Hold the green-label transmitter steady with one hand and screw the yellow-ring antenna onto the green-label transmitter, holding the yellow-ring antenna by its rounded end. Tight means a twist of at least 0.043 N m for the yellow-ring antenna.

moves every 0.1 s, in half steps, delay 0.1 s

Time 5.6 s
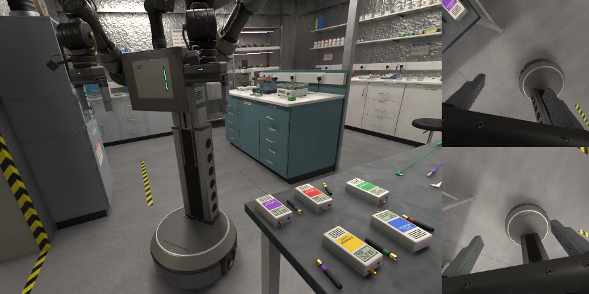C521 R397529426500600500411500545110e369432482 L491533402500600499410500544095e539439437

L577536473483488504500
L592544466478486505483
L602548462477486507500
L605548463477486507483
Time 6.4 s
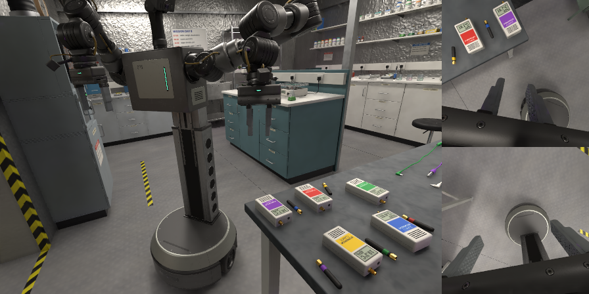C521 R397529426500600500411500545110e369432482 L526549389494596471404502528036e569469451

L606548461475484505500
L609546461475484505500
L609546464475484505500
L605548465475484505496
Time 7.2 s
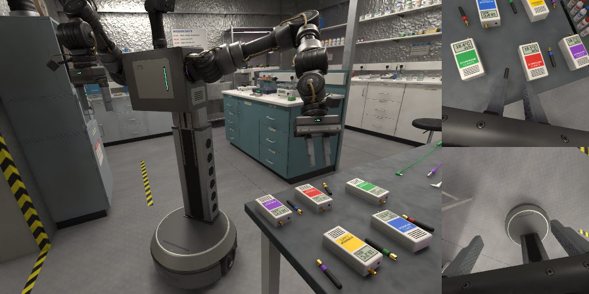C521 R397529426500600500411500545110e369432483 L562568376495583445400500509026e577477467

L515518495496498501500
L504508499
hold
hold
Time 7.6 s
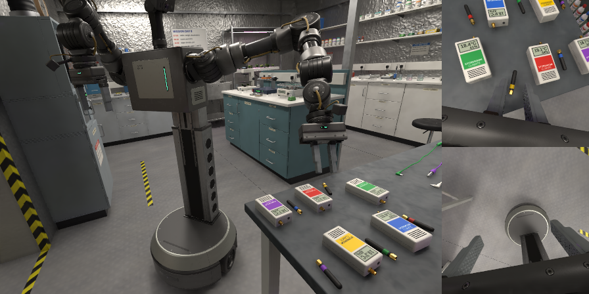C521 R397529426500600500411500545110e369432483 L565572375495582443400500508026e578479466

hold
L500502500
L500506500
L498512501
L498512501
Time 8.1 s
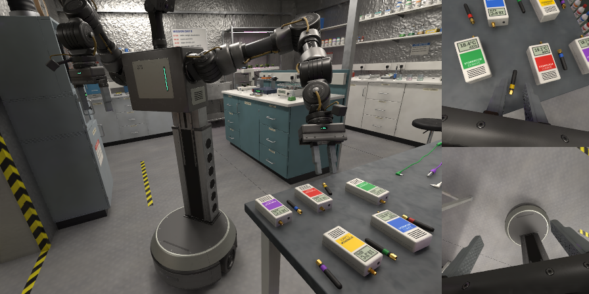C521 R397529426500600500411500545110e369432483 L565573375495582443400500508026e578480466

L500512500
L500512500
L500512500
L498512501
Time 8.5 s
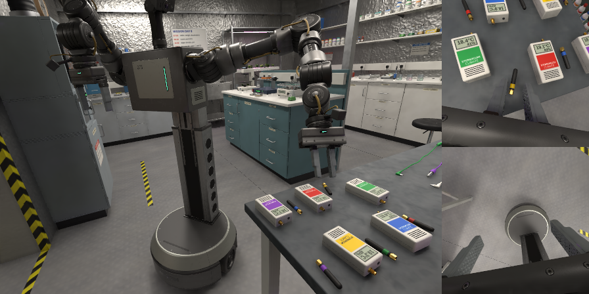C521 R397529426500600500411500545110e369432483 L565575375495582443400500508026e578481465

L500512500
L498512501
L500512500
L498512501
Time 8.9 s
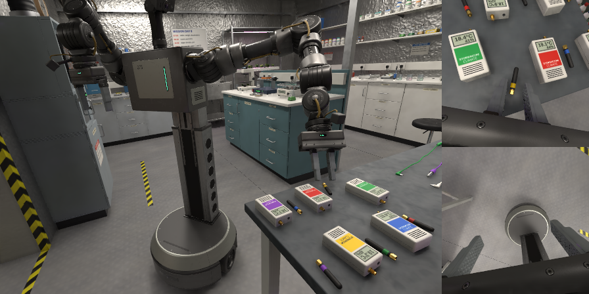C521 R397529426500600500411500545110e369432483 L565578375495582443400500508026e578482464

L500512500
L498510501
L500508500
L500506500
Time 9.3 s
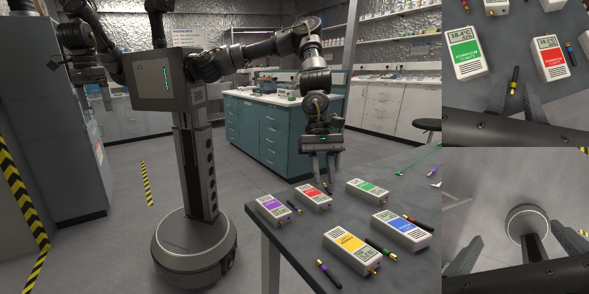C521 R397529426500600500411500545110e369432483 L565580375495582443400500508026e578483463

L500506500
L500506500
L500506500
L500506500
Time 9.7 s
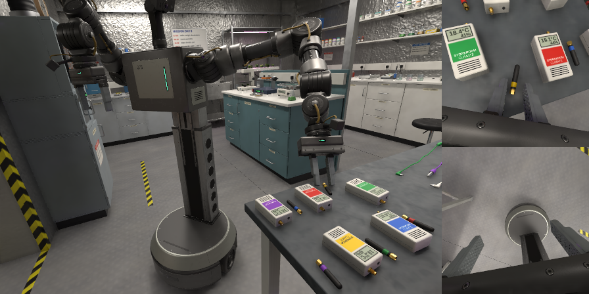C521 R397529426500600500411500545110e369432483 L565581375495582443400500508026e578484462

L498506501
L498508501
L500500500
hold
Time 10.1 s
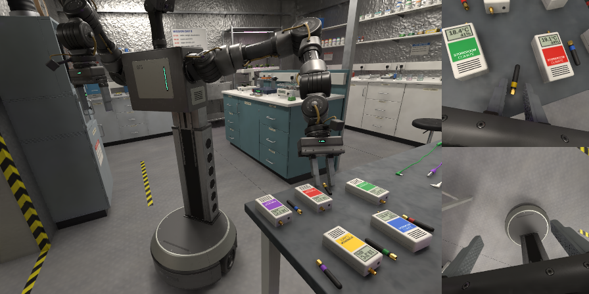C521 R397529426500600500411500545110e369432483 L565582375495581442400500508026e578484462

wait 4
L498500501
L498498501500500500474
hold
hold
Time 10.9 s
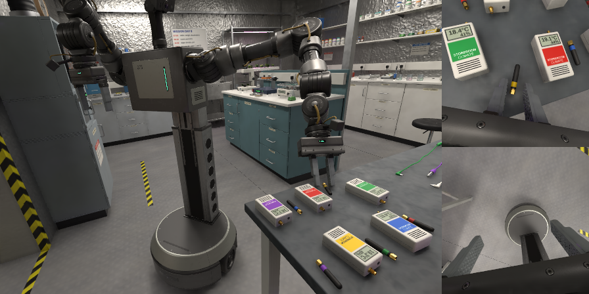C521 R397529426500600500411500545110e369432483 L565582375495582443400500508026e578484462

hold
L500500500
hold
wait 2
R504502499500502497500 L500488500
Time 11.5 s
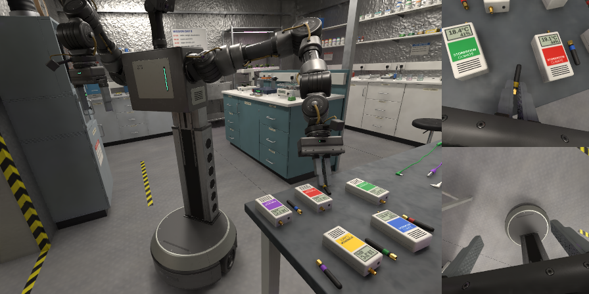C521 R397529426500600500411500545110e369432483 L565582375495582443400500508008e578484462

R512504495502504493491 L498474501
R522506492502506487500 L493454501499502498500
R532508488504508483481 L484444503497508500500
R541510483505512478500 L470442505496516501500
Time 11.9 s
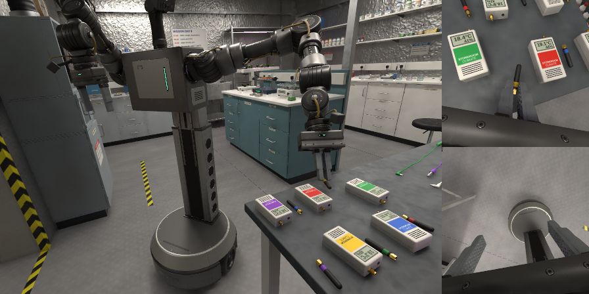C521 R400530425505600501412504548095e367433481 L564576375495582442400500509008e578482464

R551514480505514472489 L456446507493524501500
R557516477505516469500 L441460508492532499500
R559516476507518468489 L430470510489538499500
R560514475507518468500 L424478513487540500500
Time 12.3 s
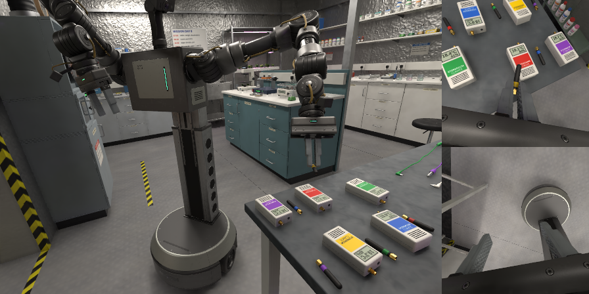C521 R410532421523597503419517556073e361440475 L555567377485579440403501525008e578477469

R560514475507518468490 L424480513487542500500
R560514475507516468500 L425480514489542502500
R560514475505516466491 L425480514489542502500
R559514476505516466500 L425480514487540500500
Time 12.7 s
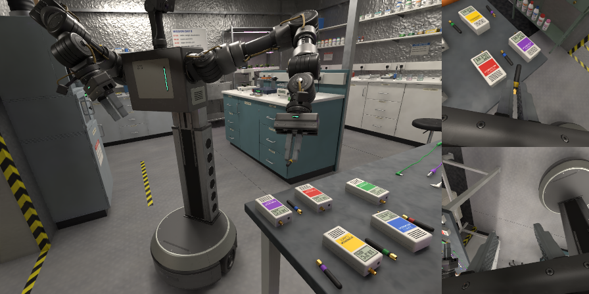C521 R421535416543590504431530566052e355451468 L541563379469574440414504551008e578476471

R557512475505518466495 L425482514487540500500
R556512476507518468500 L425482517487540500500
R556512476507518468495 L426480516487542500500
R556512476507518468500 L425480517489542499500
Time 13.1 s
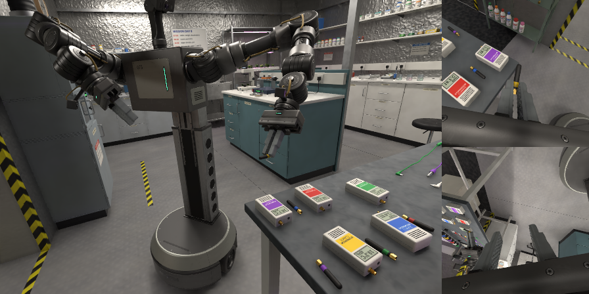C521 R433538411562578502447540575040e350464463 L526559382453569445430510571008e578477471

R554510474505518469496 L426480516490542501500
R553508473504516468500 L426482519490540501500
R554510474505516466496 L426480519487540500500
R553510476507518468500 L426480519487540500500
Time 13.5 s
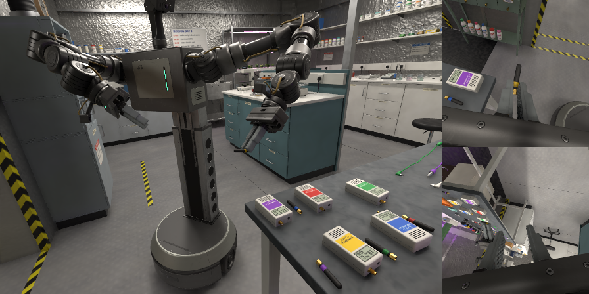C521 R443540406577564497465546581032e348477458 L512556385439565455452515587008e578478468

R553510476507518468496 L428480517487540500500
R553510476507518468500 L426482519489542502500
R556510473507516468497 L428480520487542500500
R560510475505516469500 L429480519487542500500
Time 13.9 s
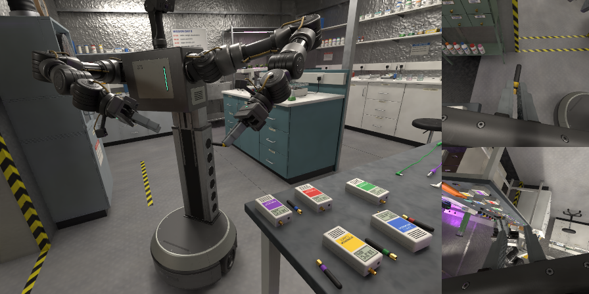C521 R454542401588546490485547587025e348493455 L498552389428562468477523595008e577481463

R563512475505516472500 L431480517489540499500
R562512481503514476500 L436484518490536501500
R555510484504510480500 L445486516493530501500
R543508489501508486500 L461490513493522501500
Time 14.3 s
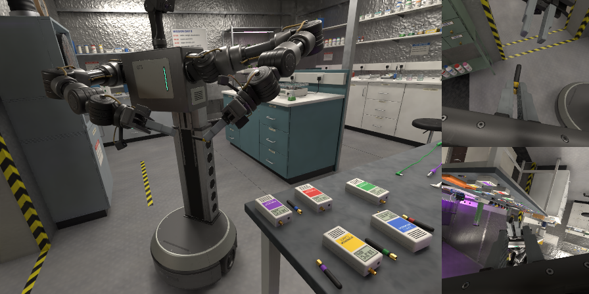C521 R466544397594531483501546589025e354507453 L485548392422560482502531595008e576486455

R529506494501506492500 L475492508496516501500
R516502497 L487496503
hold
hold
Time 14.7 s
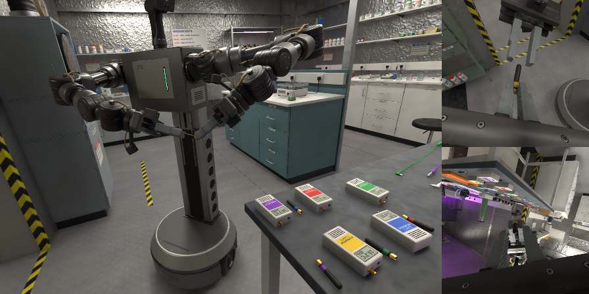C521 R471545395594526480507545589025e359513453 L481547393420559488511533594008e575489451

hold
R503500500
R511502498500500500496
R521506497
R527508495502500499495
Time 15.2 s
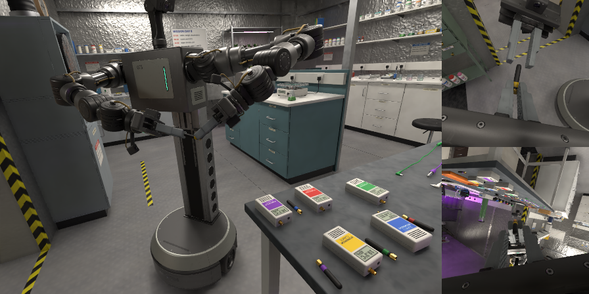C521 R472545395594526480507545589025e360513453 L481547393420559488510533594008e575489451

R525506495
R520504496500500500500
hold
L498498501
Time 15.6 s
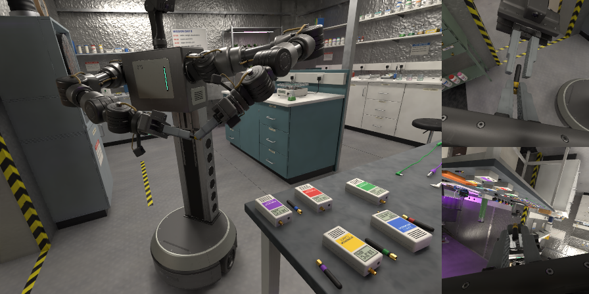C521 R477547394595526480507544589020e365514453 L481547393420559488510533594008e575489451

hold
R500500500500500500480 L498498501499500498500
R500500500 L500500500
hold
hold
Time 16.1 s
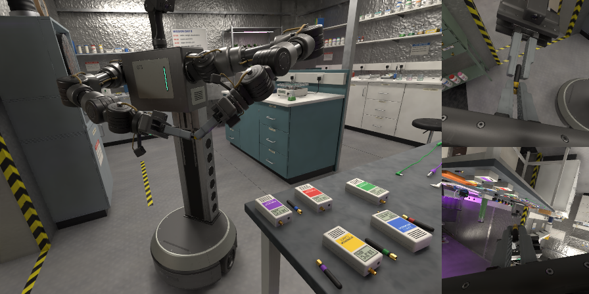C521 R477547394594526480506544589009e366514453 L481547393421560488511533594008e575489451

hold
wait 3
L500498500500500500516
hold
hold
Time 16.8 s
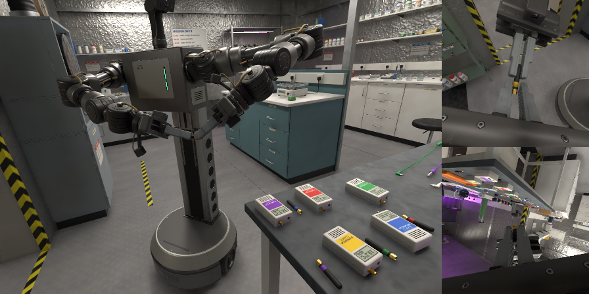C521 R477547394594526480506544589008e366514453 L481547393421560488511533594019e575489451

hold
R491498502
R480494504
R460480508 L504502499500498500505
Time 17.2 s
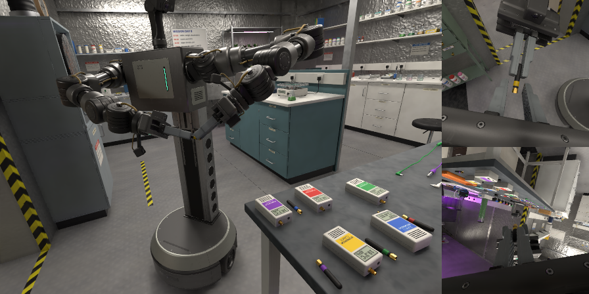C521 R476547394594526480507544589008e366514453 L481547393421560488511533594024e575489451

R441460514 L511504498
R429440516 L526506493501492502511
R429428516 L539508490504484502500e511486528
R442430513 L554510486507474502503
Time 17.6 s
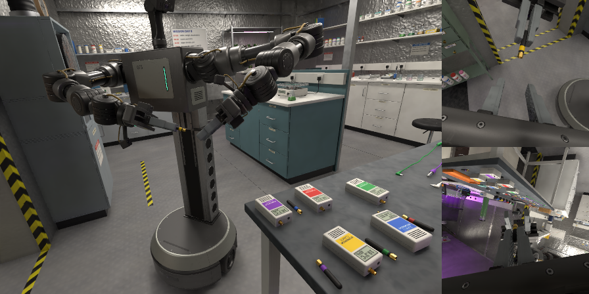C521 R465539396594526480507545589008e354510454 L484548392421559486507533594035e575488453

R461444510 L562510481507468502500
R481468506 L565512478508462501500
L566512475510458502500
R497496500 L566512475510458502504
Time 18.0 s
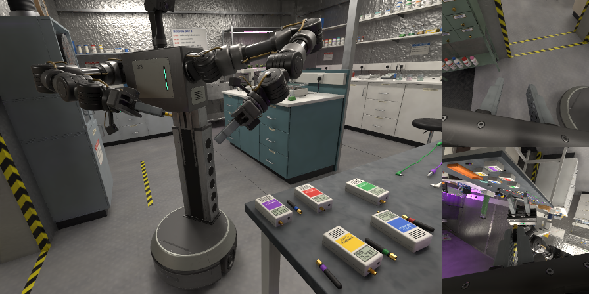C521 R458529398594526480507544589008e345502455 L496550389425560472486527595038e577484460

L567512477510458502500
L567512477510458502500
L565512478510458502500
L567512480510458502504
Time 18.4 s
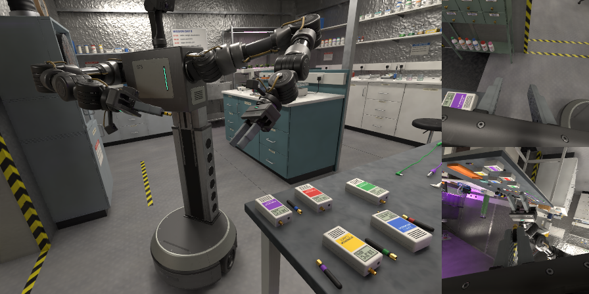C521 R458529398594526480506544589008e345502455 L509553384434561456459520589042e578480466

L567512480508458503500
L567512480508458503500
L567512480510458502500
L568512481510456502504
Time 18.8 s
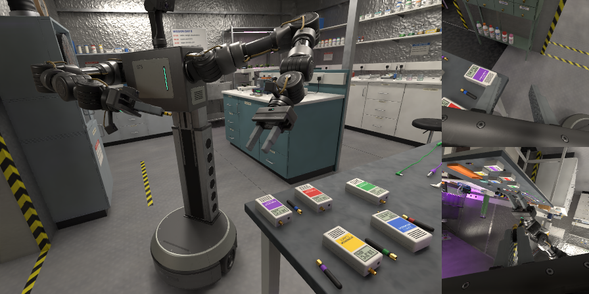C521 R458529398594526480506544589008e345502455 L522555380447563443436514575046e578478470

L570512480510456502500
L568512481510458502500
L568512481510458502500
L569514483510458502504
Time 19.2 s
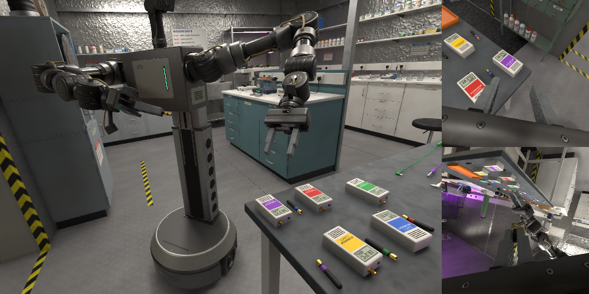C521 R458529398594526480506544589008e345502455 L535557376463566434417508555050e578477472

L569512483510458502500
L568512484510458502500
L567512482510458502500
L568512484510458502504
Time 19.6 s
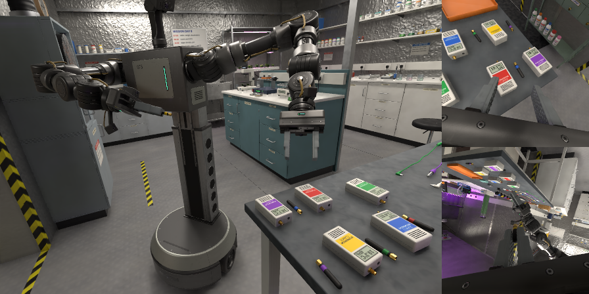C521 R458529398594526480506544589008e345502455 L549560373481570431405504530054e578477471

L569512483510458502500
L571512484510458502500
L569514485511458504500
L568512487510458502504
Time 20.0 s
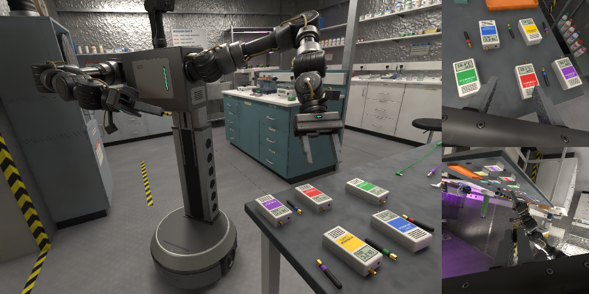C521 R458529398594526480506544589008e345502455 L562563369499574433400501502058e578477468

L568512487510458502500
L568512487510458502500
L566516488510458502500
L560518490510462502504
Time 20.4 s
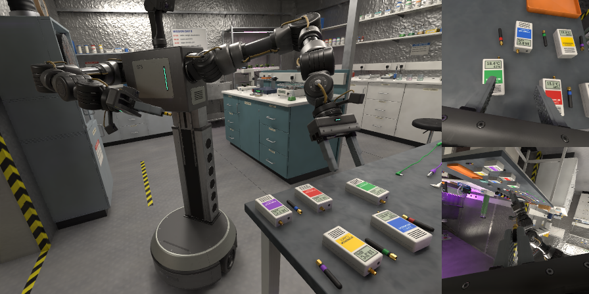C521 R458529398594526480507544589008e345502455 L575565367515579440403499475062e577480463

L552522493508468501500
L534522494506476500500
L521520497504486499500
L510514499502492499500
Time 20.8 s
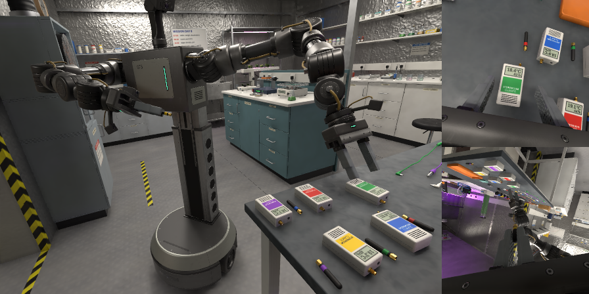C521 R458529398594526480506544589008e345502455 L584569365525582448410500456066e576484457

hold
L500502500
hold
hold
L500510497
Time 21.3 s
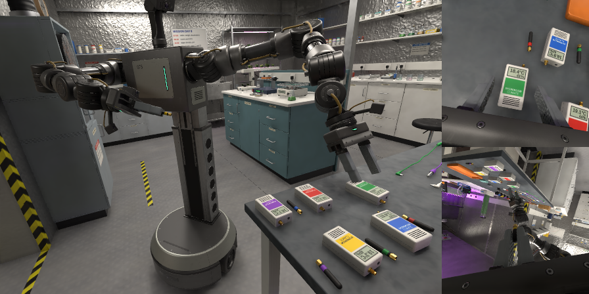C521 R458529398594526480506544589008e345502455 L585571365527582449411500454066e576486455

L502524496
L503538495
L502546496
L500542497
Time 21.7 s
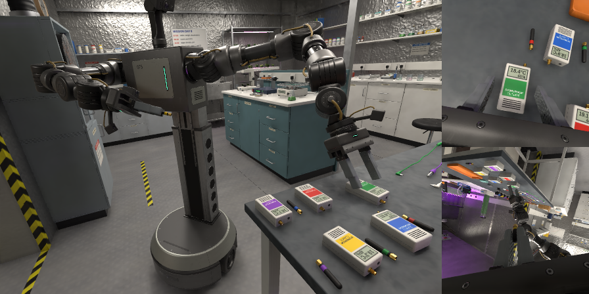C521 R458529398594526480506544589008e345502455 L586576364527582449411501454066e576487454

L500530500
hold
L497504503
L498500501
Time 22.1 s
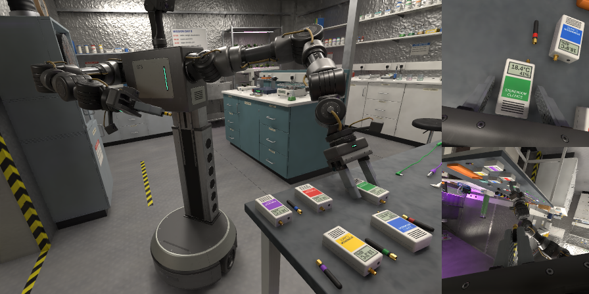C521 R458529398594526480506544589008e345502455 L586581364527582449411501454066e575490451

L498500501501502502460
L500500500501502502460
L500498500500500500460
hold
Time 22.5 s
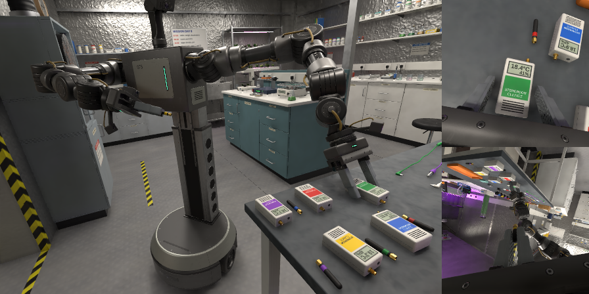C521 R458529398594526480506544589008e345502455 L586581364526582449411500455059e575490451

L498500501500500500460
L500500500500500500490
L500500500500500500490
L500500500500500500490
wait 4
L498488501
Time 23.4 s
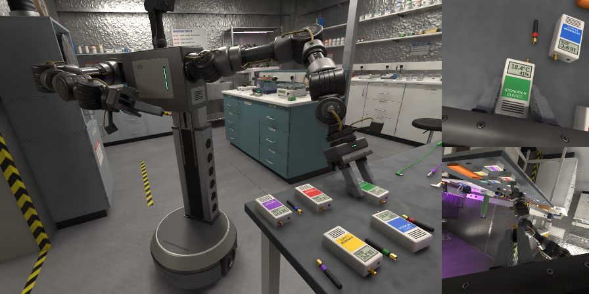C521 R458529398594526480506544589008e345502455 L586581364526582449411500454044e575490451

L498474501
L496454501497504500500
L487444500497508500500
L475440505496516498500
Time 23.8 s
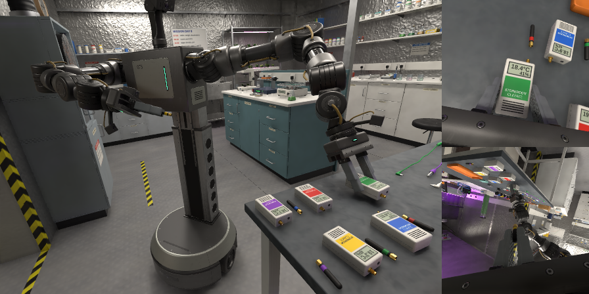C521 R458529398594526480506544589008e345502455 L585576364526582448410500456045e575488453

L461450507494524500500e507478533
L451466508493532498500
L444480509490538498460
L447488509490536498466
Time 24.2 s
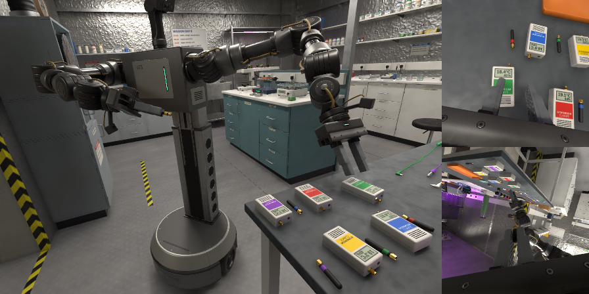C521 R458529398594526480506544589008e345502455 L577567365517579442404500471034e577483459

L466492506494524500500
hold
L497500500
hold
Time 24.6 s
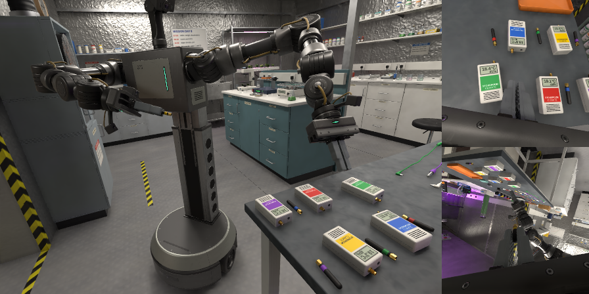C521 R458529398594526480506544589008e345502455 L572566366509577437401500485000e577481463

L503500500500498500508
L506498500500494500500
L516500500503486500526
L526502499504478502500
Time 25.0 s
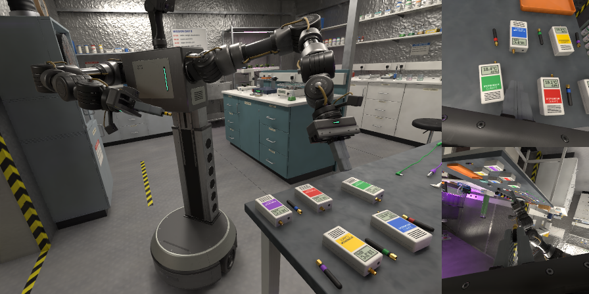C521 R458529398594526480506544589008e345502455 L573566366511577438402500483006e577481463

L534504497507472502535
L540504497507466502500
L538508499507466502523
L533514501506470500500
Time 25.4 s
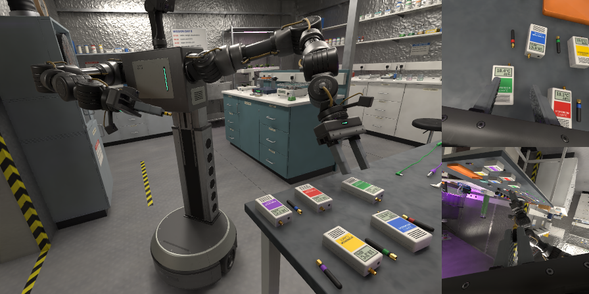C521 R458529398594526480506544589008e345502456 L579567366521580444407499464055e577483460

L525518502506478500504
L514520501503486500500
L507514499
hold
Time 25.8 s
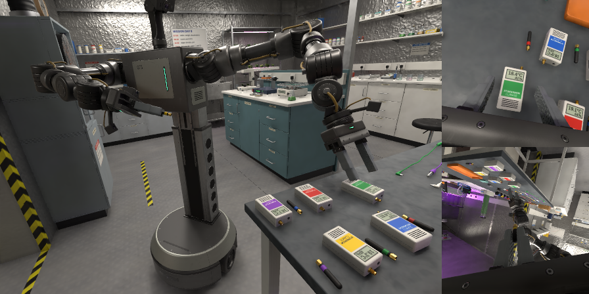C521 R458529398594526480506544589008e345502456 L584570366528582450412500452066e576486456

L500500500
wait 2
L500512500
L500524500
L498540501
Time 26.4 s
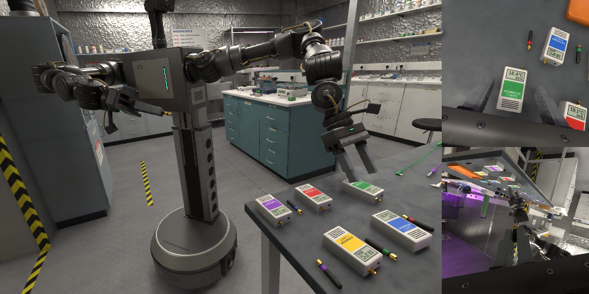C521 R458529398594526480506544589008e345502456 L584571366528582450413500451066e576486455

L498544501
L498542501
L500530500
L500514500
